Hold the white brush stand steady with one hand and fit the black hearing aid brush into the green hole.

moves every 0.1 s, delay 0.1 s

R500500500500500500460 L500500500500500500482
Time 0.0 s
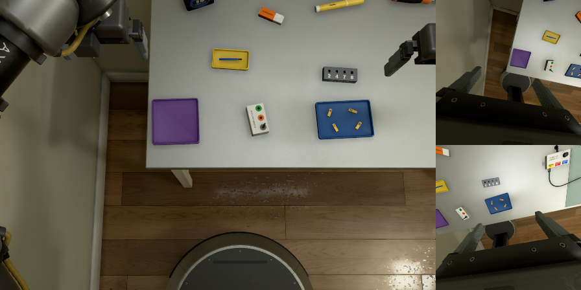C579 R589668318500600500600500500110e621595265 L455653319500600500600500500110e431585262

R494502499501496501460 L505504499502504499500
R485506497502491502460e500496497 L514511499504510497500e486500494
R475510495504486502460e498493496 L524519497507516494500e480504494
R467514493505482503460e498498499 L532524496509519492500e476511498
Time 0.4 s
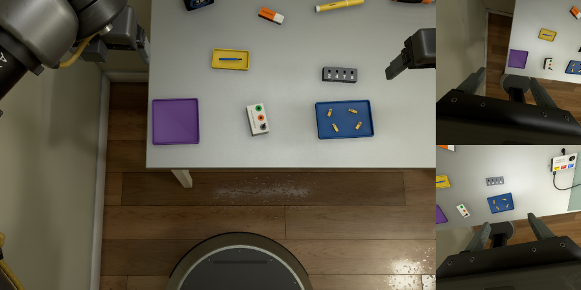C579 R585670317498600502600502509073e621595265 L459656319503600504599497490092e428585261

R461517493505480504460e497505505 L538528495510521492500e476521505
R458519493504480504461e495508508 L542531495510522492500
R457521493504480504500e492511511 L543534496510522491500
R456523492505480504500e490512512 L544535495510522491500
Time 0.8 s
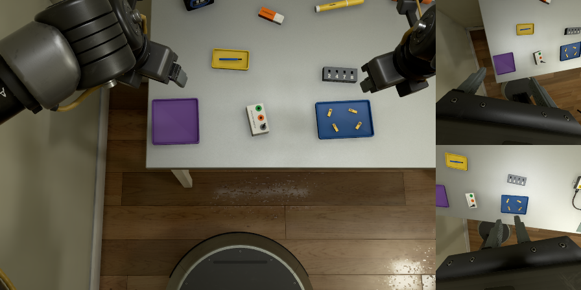C579 R568677314492599508593504537018e619596266 L475669316517597514591490459092e419592262

R457523491505480504500e488512512 L543534494509521492500
R457523491505480504500e486513512 L542536494510522492500
R459524492505480504500e485515513 L541536495510522491500
R460526492505480504500e484516513 L540537495510522491500
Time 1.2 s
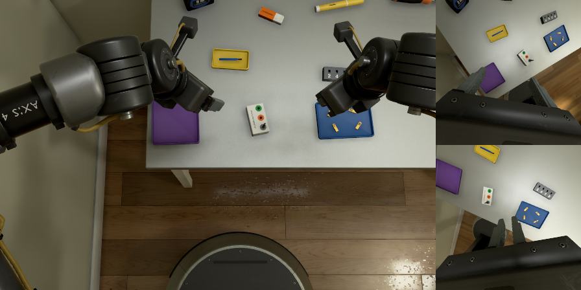C579 R550687311484598512577505563015e613601272 L493684314534592520572488431092e418603269

R460528492505480504500e483518514 L538539495510522491500
R463530493505480504500e482521514 L536541495510522492500
R467532493505480504500e485523513 L533541495510522492500
R473533494505480504500e489524511 L528539496510522491500
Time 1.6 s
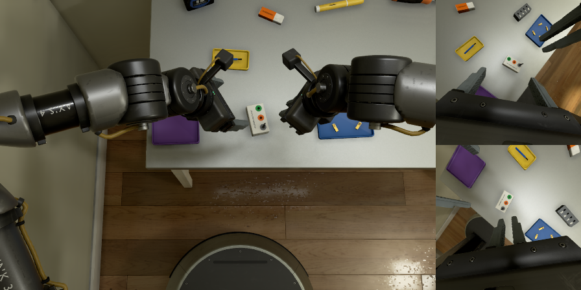C579 R533699308475596512555503584015e605608278 L509701312550584518545492411092e420617276

R482529496504482504500e494523509 L520533498509519492500
R491523498503486503500e500518506 L512526500507514494500
R497514499502492502500 L506516499504509497500
L502507499
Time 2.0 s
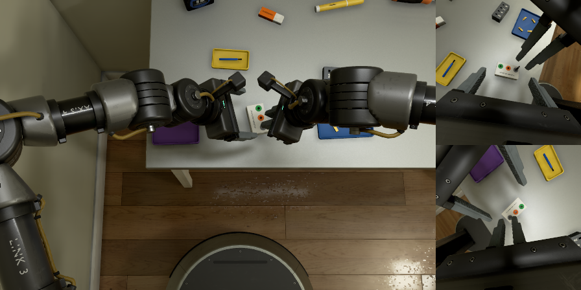C579 R526711306468594511533501594015e602618282 L517714311562577513521499402092e421632280

hold
hold
R500501500 L500501500
R501507500500499500500 L503508501
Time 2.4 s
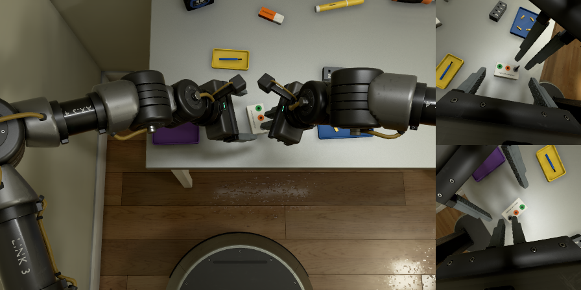C579 R526711306468594511532500595015e602619282 L517714311563577512519500402092e421634280

R501513500 L505516501500499500500
R501517500 L505522501
R501519500 L505523501
R500518500500499500500 L504521500
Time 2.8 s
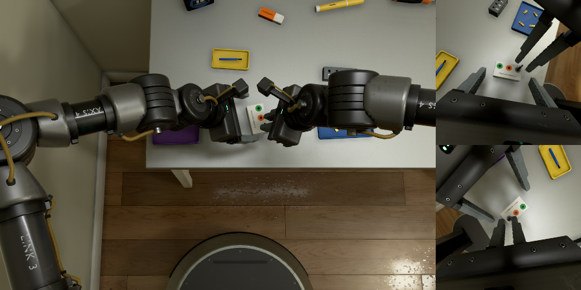C579 R527716306468594511532500595015e602622283 L519720311563577513520500402092e423639281

R500514499 L504518500
R500510499 L503513500
R500507500 L502509500
hold
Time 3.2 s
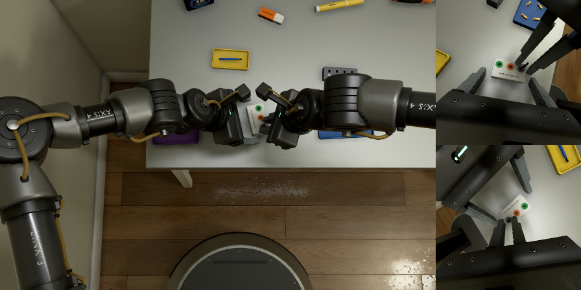C579 R527723306468594510531500595015e602627284 L520728311563577513520500402092e425645282

hold
hold
L500500500500499500470
hold
L500501500
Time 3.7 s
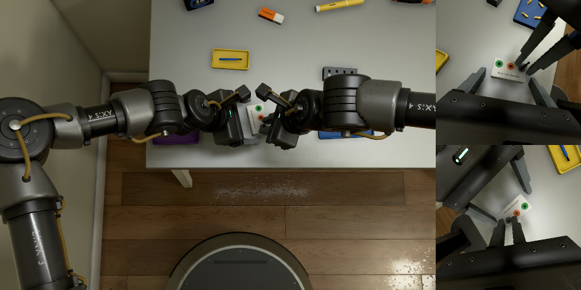C579 R527724306468594510531500595015e602628285 L520729311563577513521500402092e425646282

hold
hold
hold
hold
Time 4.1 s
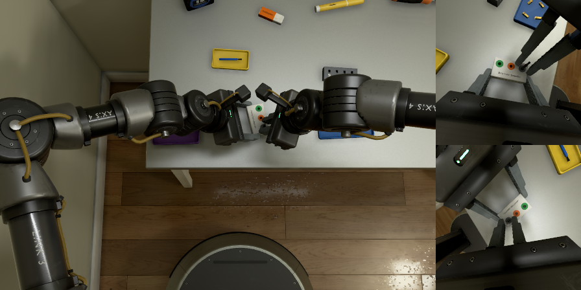C579 R527724306467594510531500595015e602628285 L520729311563577513521500402069e425646282

L500500500500500500490
hold
hold
hold
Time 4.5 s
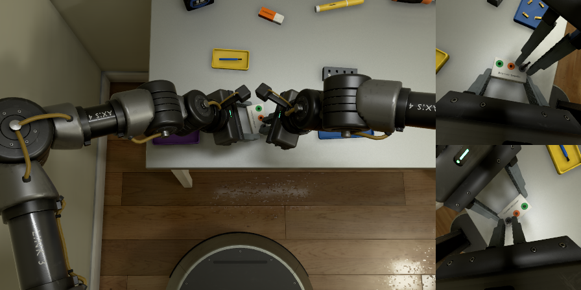C579 R527724306467594510531500595015e602628284 L520729311563577513521500402069e425646282

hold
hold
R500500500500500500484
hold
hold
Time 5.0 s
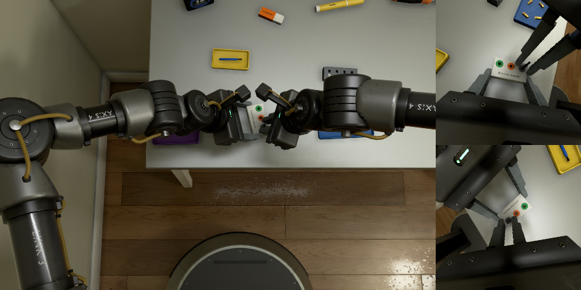C579 R527724306467594510531500595012e602628285 L520729311563577513521500402069e425646282

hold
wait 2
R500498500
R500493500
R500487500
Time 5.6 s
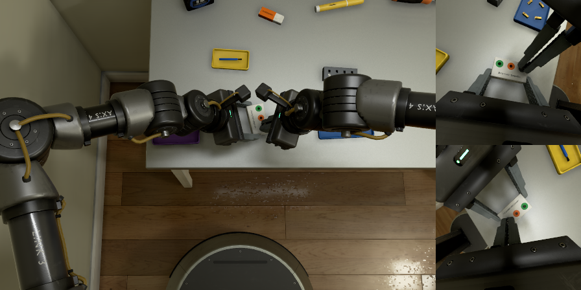C579 R527723306467594510531500595004e602628284 L520729311563577513521500402069e425646282

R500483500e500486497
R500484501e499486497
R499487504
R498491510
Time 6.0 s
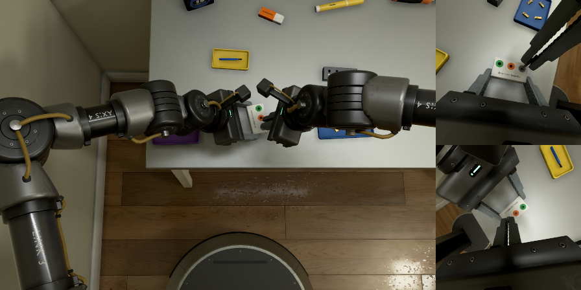C579 R527717307468594510531500595005e602623283 L520729311563577513521500402069e425646282

R497496516
R496500519
R495503519
R496504516
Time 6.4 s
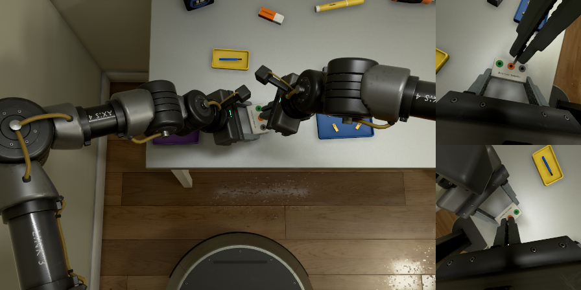C579 R525715313467594510531501595004e600623284 L520729311563577513521500402069e425646282

R498504510
R499503505
hold
hold
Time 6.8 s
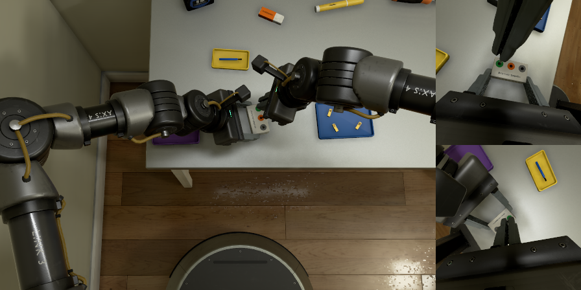C579 R524717317467594510531500595004e597625284 L520729311563577513521500402069e425646282

R500500500
hold
R500501500
R500503500
R500505500
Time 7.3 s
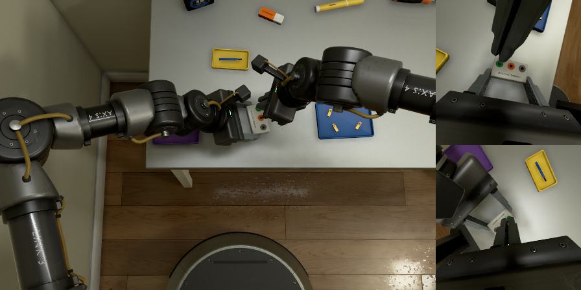C579 R524717318467594510531500595004e597625284 L520729311563577513521500402069e425646282

R500506500
R500506500
R500505500
R500505500
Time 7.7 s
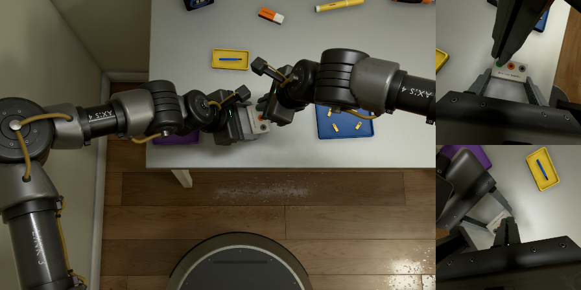C579 R524720318467594510531500595004e597627285 L520729311563577513521500402069e425646282

R500506500
R500506499e499500500
R500506499
R500505500
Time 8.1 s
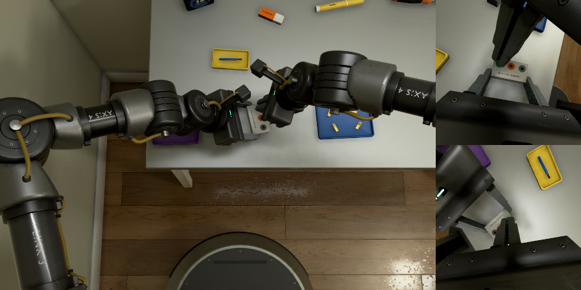C579 R524722318467594510531500595004e597628285 L521729311563577513521500402069e425646282

R500505500
R501504500
hold
hold
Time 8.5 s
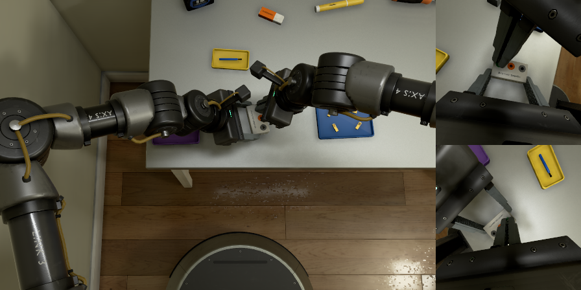C579 R524724318467594510531500595004e596629285 L520729311563577513521500402069e425646282

R500502500500500500512
hold
hold
hold
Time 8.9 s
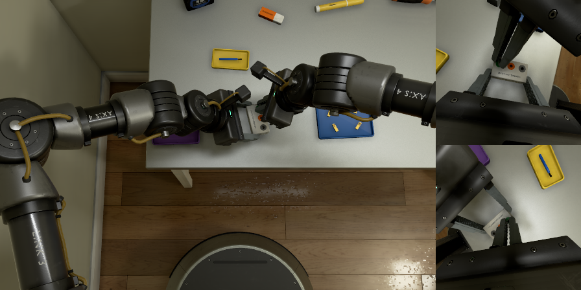C579 R524724318467594510531500595013e597629285 L520729311563577513521500402069e425646282

R500498500 L500500500500500500523
R501492500
R501485500
R501476499
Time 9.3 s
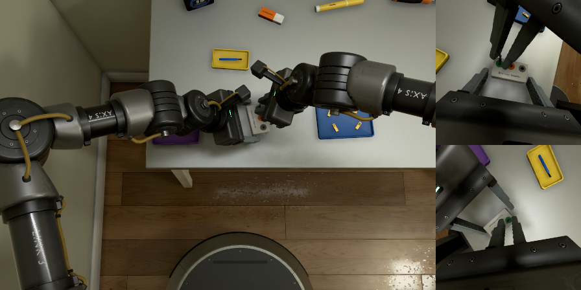C579 R524722318467594510531500595016e597629285 L520729311563577513521500402089e425646282

R502469498500500499517
R504466498
R507467498e508475492 L499498500
R510468498e511476491 L497489499e497489499
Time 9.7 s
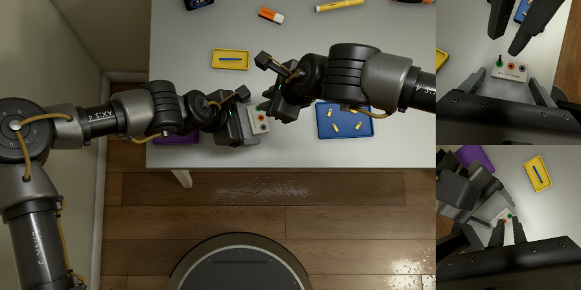C579 R526709317468594511531500595026e599621283 L520729311563577513521500402092e425646282

R512470496e513479491 L494477498e492480497
R512476496e514484492 L489465497e486474493
R510484496e511489494 L485458496e482470490
R506492498 L482457496e478469487
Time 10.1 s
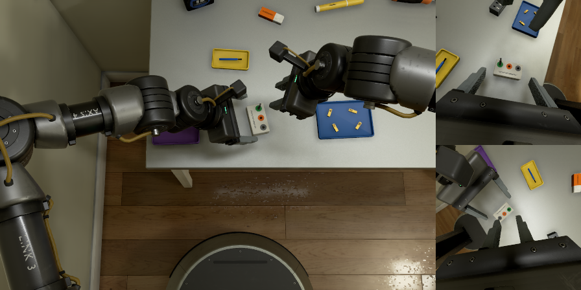C579 R530698316468594511531500595033e604612279 L517718310563577513521500402092e422639281

L480459496e477471485
L481467496500501500500e481477486
L485475496e485482488
L491485498
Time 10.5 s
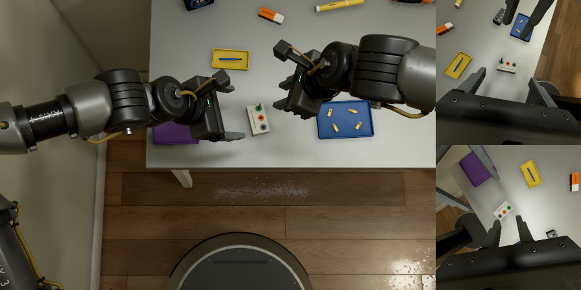C579 R531696315468594510531500595033e606610279 L509702309563577514521500402092e413627275

hold
R500500500
hold
hold
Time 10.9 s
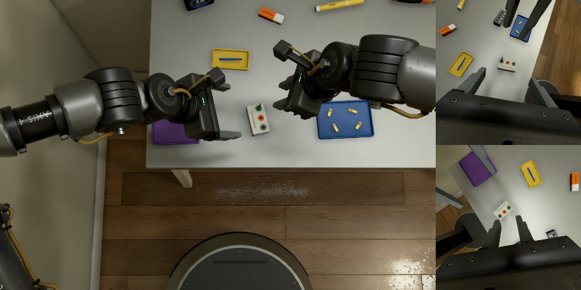C579 R531697315468594510531500595033e605610279 L507700308563577513520500402092e410624273

hold
hold
hold
hold
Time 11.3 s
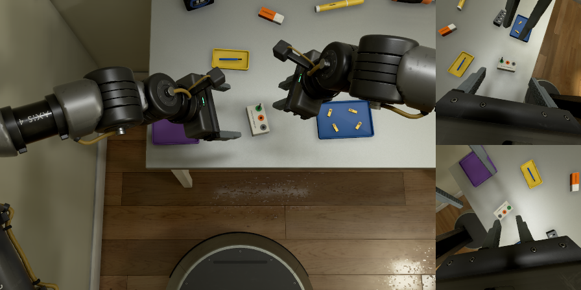C579 R531696315468594510531500595033e605610279 L507700308563577513520500402092e411625273

hold
hold
hold
hold
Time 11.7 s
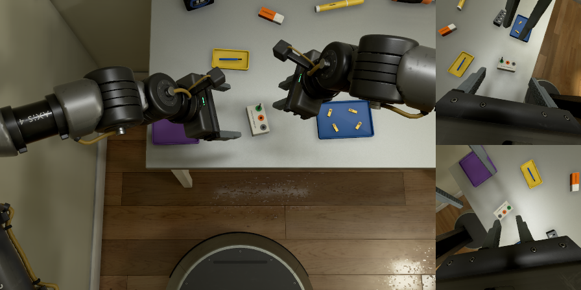C579 R531697315468594510531500595033e605610279 L507700308563577513520500402092e411625273

done
